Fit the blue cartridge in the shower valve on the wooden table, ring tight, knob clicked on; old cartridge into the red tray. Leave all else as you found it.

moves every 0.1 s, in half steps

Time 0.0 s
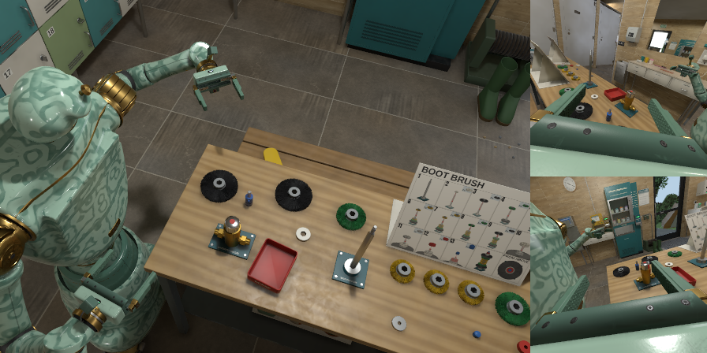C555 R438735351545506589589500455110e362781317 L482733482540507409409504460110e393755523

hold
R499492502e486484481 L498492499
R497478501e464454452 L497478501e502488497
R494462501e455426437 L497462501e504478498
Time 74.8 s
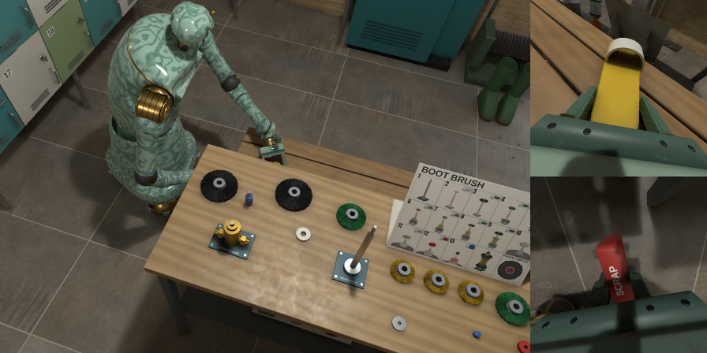C555 R445951527500600500480500402034e401849494 L536881523527549417405499469075e479843627

hold
L500498500501500498490
hold
L498498499500500500497
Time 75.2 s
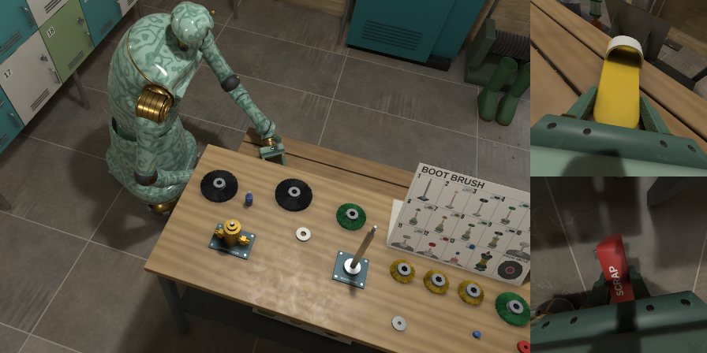C555 R445951527500600500480500402034e401849494 L536881523527549417405500469073e479843627

hold
L500498500500500500493
hold
L500498500498500499492
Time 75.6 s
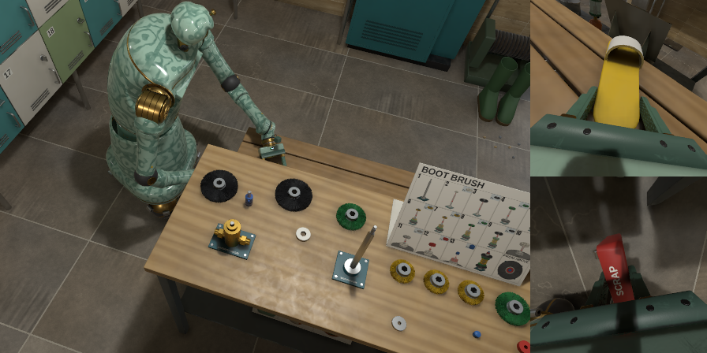C555 R445951527500600500480500402034e401849494 L536881523527549417405500469073e479843626

hold
L499498502500500500500
hold
hold
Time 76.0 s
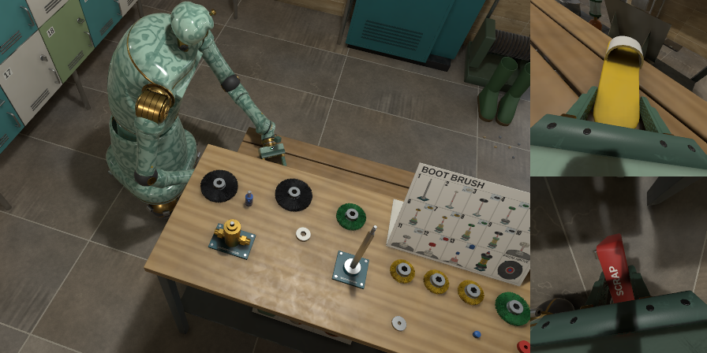C555 R445951527500600500480500402034e401849494 L536881523527549417405500469073e479843627

hold
L499484502
L496472507500502500500
L489476524500504500500e487510523
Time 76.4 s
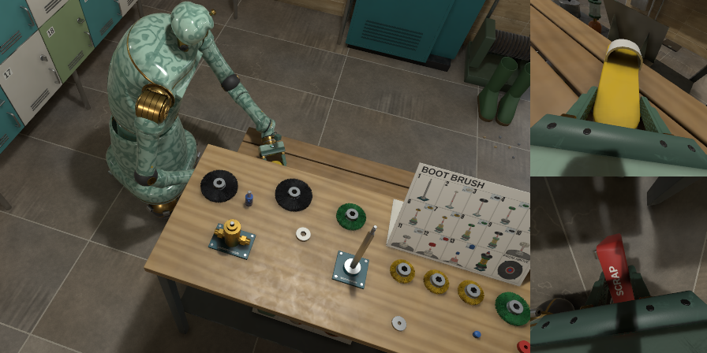C555 R445951527500600500480500402034e401849494 L536878524527549417405500469073e479843628

L483486539500508500500e485510538
L482492548498510499500
L481492550498510499500
L480496552500508500500
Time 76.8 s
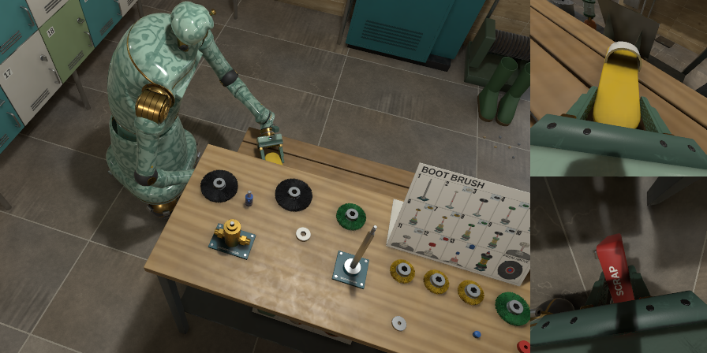C555 R445951527500600500480500402034e401849494 L532876533522549415403500475073e477844638

L481496550500508500500
L481494550499510502500
L482494548499510502500
L487496530
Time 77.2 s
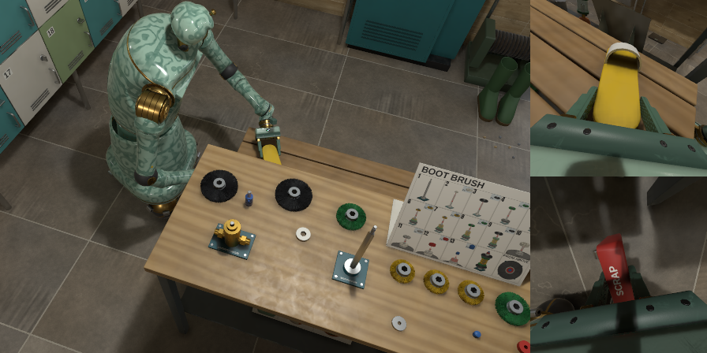C555 R445951527500600500480500402034e401849494 L528875545516549414402500482073e476843649

hold
hold
hold
L498474499498506499500
L494448498496512499500
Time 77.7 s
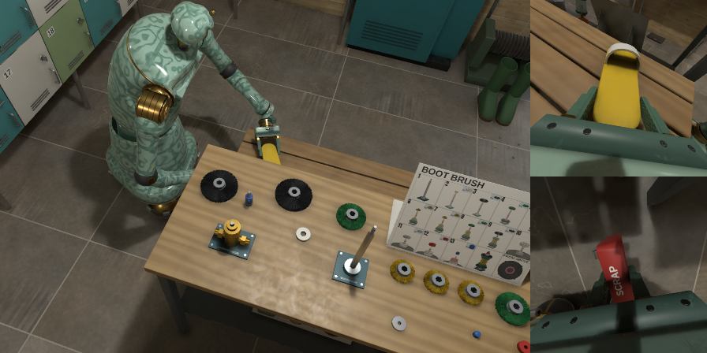C555 R445951527500600500480500402034e401849494 L528874545514548413401500484073e476843650

L494436498493514500500
L492436497493514500500
L492438497494514498500
L492438497494514498500
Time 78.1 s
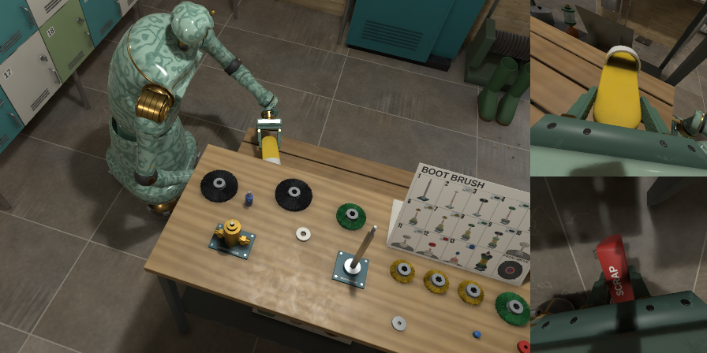C555 R445951527500600500480500402034e401849494 L526862545506545411400500493073e482839653

L492440497493512500500
L494440498494512501500
L494442498494512501500
L492442497493512500500
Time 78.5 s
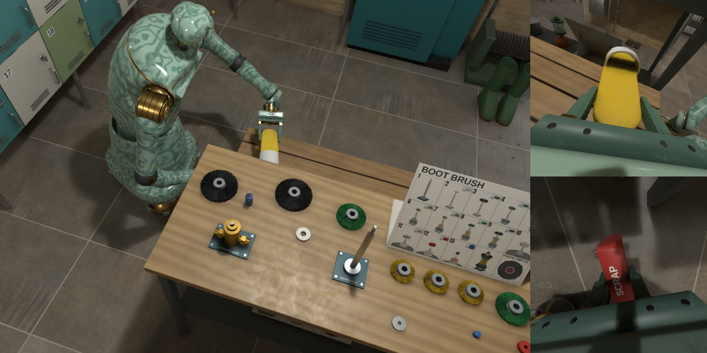C555 R445951527500600500480500402034e401849494 L525850545497542409400500503073e487835654

L492444497494510498500
L494446498496510499500
L494446498494510501500
L494446498494508501500
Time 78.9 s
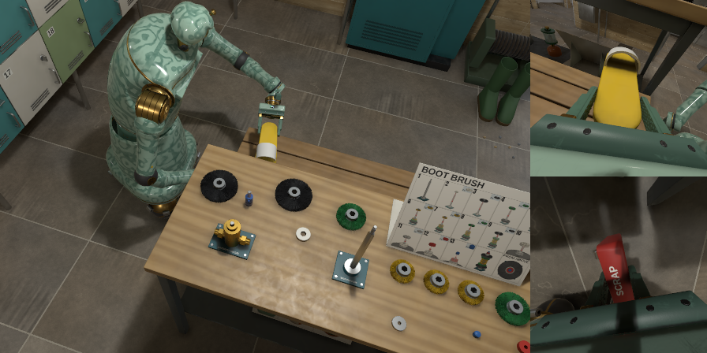C555 R445951527500600500480500402034e401849494 L523837544489538408401500512073e492831654

L494446498496508499500
L494450498496510499500
L496468499
hold
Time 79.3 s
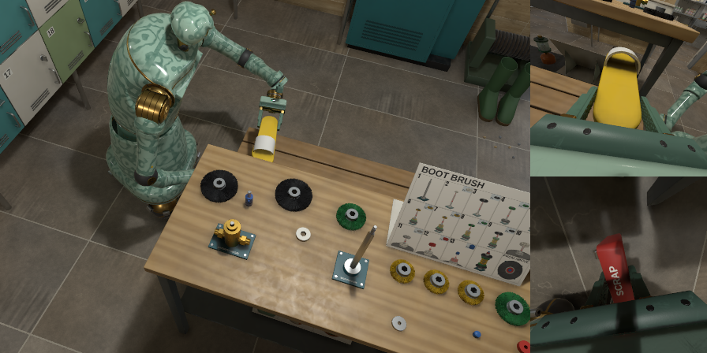C555 R445951527500600500480500402034e401849494 L522827544484536408402500517073e496827654

hold
hold
L478506526500502500500
L456514552
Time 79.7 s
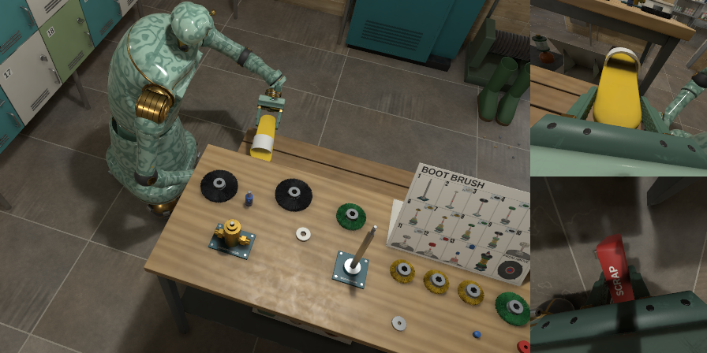C555 R445952527500600500480500402034e401849494 L521828546483537408402500518073e495827656

L448518564500504500500
L448518564
L446518563503504499500
L446518563503506499500
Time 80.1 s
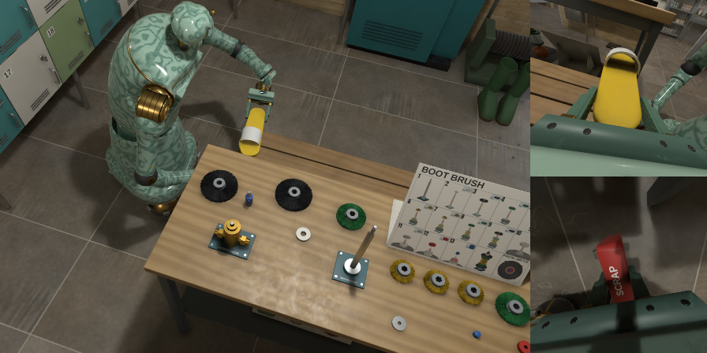C555 R445951527500600500480500402034e401849494 L510832559482538409402500520073e485828671

L446518563e450494561
L446520563500504500500e446490560
L446520563500504500500e447480561
L449520562503504499500e449472559
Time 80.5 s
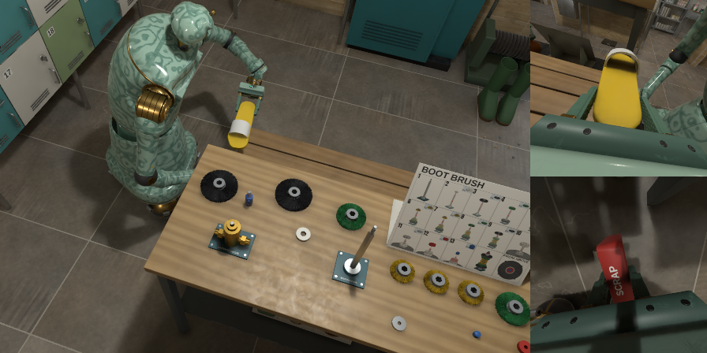C555 R445951527500600500480500402034e401849494 L497837574479539410403500523073e474825685

L449526562503504499500e448470557
L449532559503504499500e449466552
L451540556506504499500e451466544
L456548552507504497500
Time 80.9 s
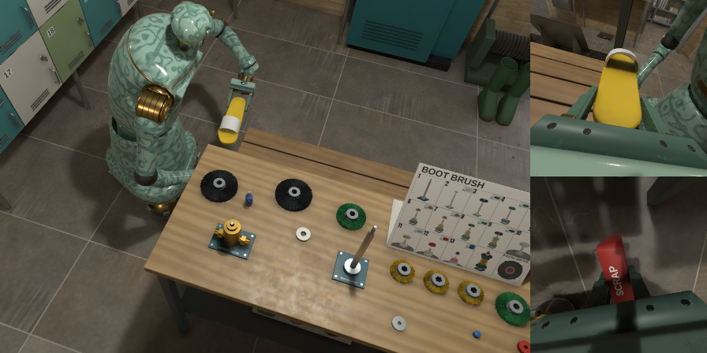C555 R445951527500600500480500402034e401849494 L488843585478542412403500525073e463818696

L460558546508502498500
L463566541508502498500
L467570536510500499500
L471572533511500498500
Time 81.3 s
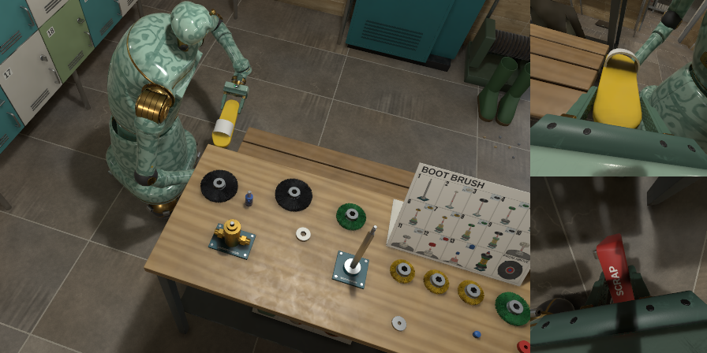C555 R445951527500600500480500402034e401849494 L479859595478548415403500525073e456814701

L472574532511500498500
L472576527511500498500
L474578521511500498500
L477578516512500496500
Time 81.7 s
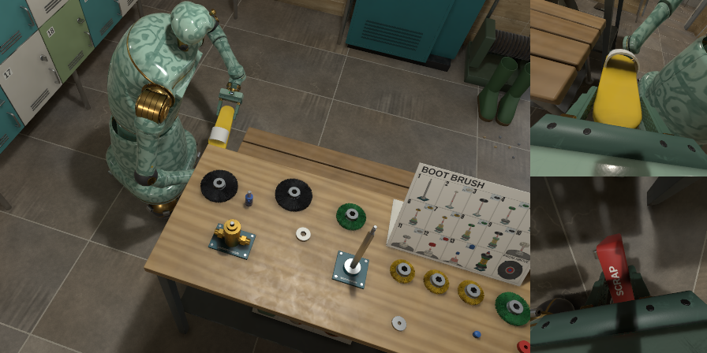C555 R445951527500600500480500402034e401849494 L474876600479555420403500526073e451816701

L482578509512500496500
L481580504512500496500e475540476
L484582499512498496500
L486582496512498496500
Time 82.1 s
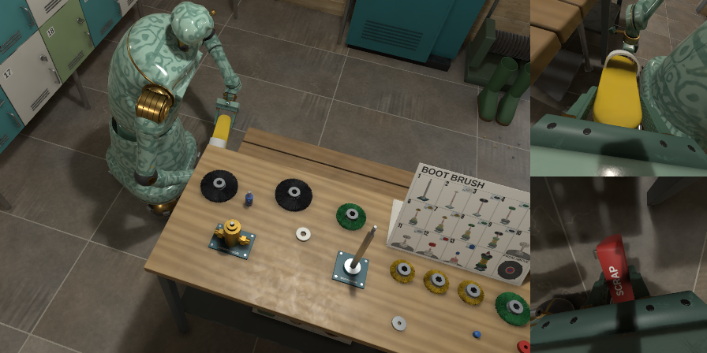C555 R445951527500600500480500402034e401849494 L470894601481563425403500525073e446824696

L488580492511498498500
L488580492512498496500
L487580494514498497500
L487580494514498497500
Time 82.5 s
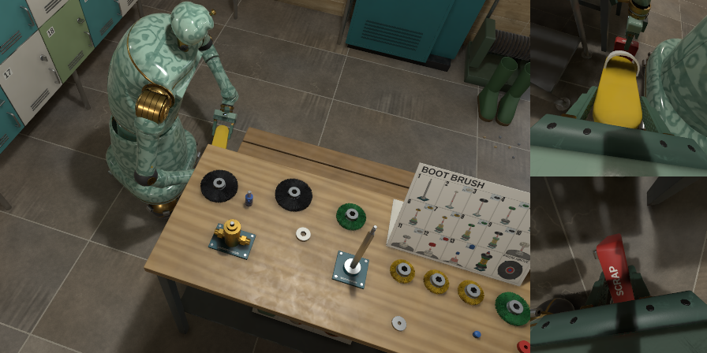C555 R445951527500600500480500402034e401849494 L468912599483570431403500524073e443833688

L487580494512498496500
L487580494512500496500
L487576494512500496500
L490572493511498498500
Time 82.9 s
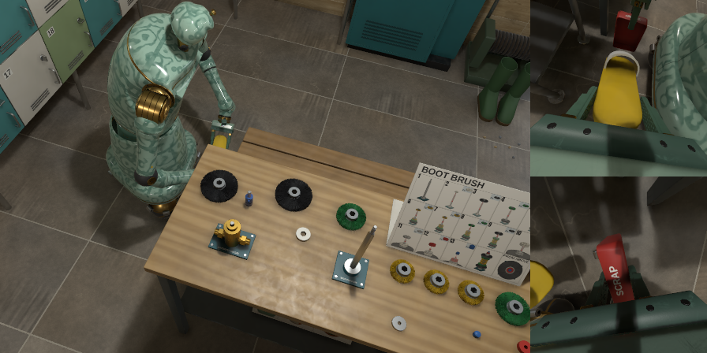C555 R445951527500600500480500402034e401849494 L465929597485577437403500523073e441840678

L490568493511498498500
L490566493511498498500
L490560493511498498500
L490558493509498497500
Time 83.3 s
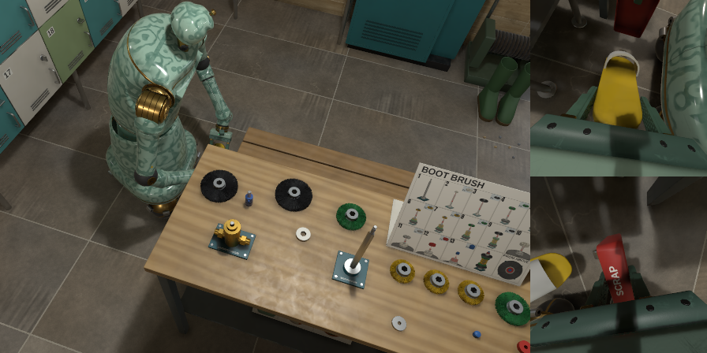C555 R445951527500600500480500402034e401849494 L463944595487582444402500522073e440846668

L493554493509500497500
L493552493509500497500
L493552493509498497500
L493548493508498498500
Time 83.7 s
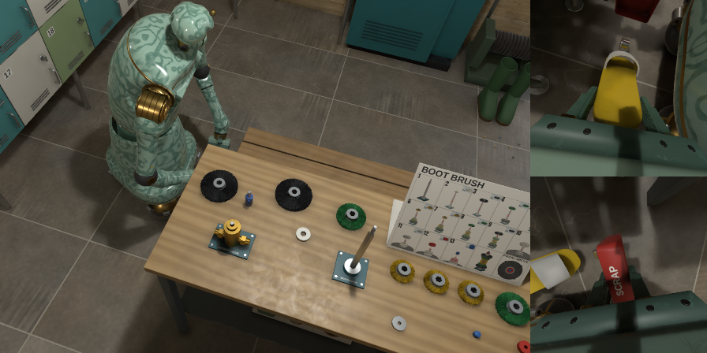C555 R445951527500600500480500402034e401849494 L462956594490585449402500521073e441850657

L495530497506500499500
L498508499503500499500
L502498501
hold
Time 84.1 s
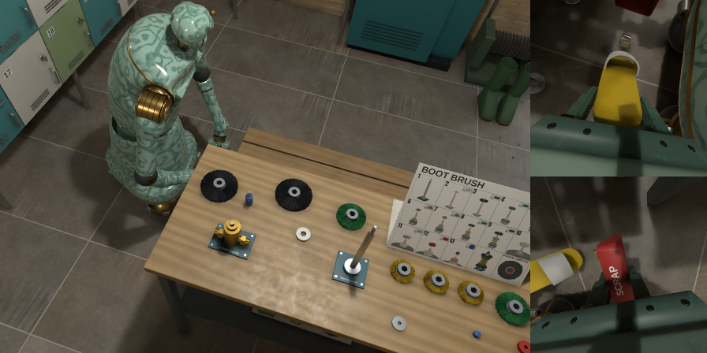C555 R445951527500600500480500402034e401849494 L461958593490587451402500521073e441851653

R499502502 L498500499
R499514509 L495502489
R501528517 L490506479
R499536519 L488508475
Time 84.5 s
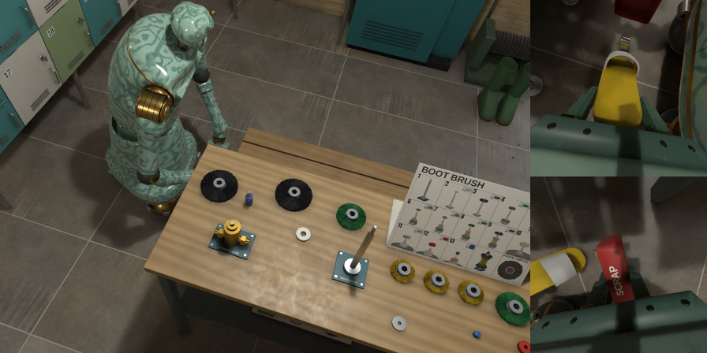C555 R445956529500600500480500402034e403850497 L460960590490586451402500521073e441852650

R501538517 L486508474
R499538512 L488510478
R500540507500502500500 L491510482
R499542504 L495510489
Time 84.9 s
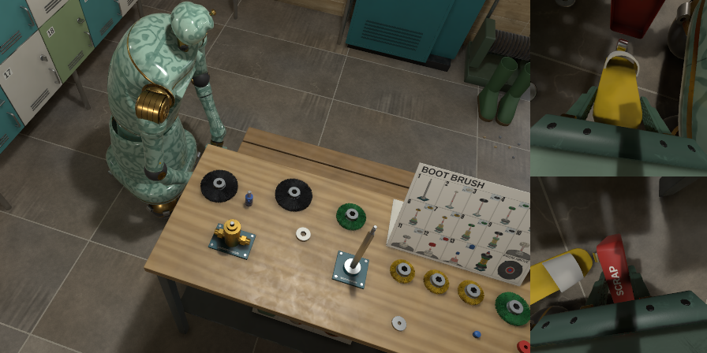C555 R445965531500600500479500402034e409852503 L458962586490586451402500521073e441853645

R501538503500500500500 L499510497
R499526502 L500506500
R500514500
R500508500
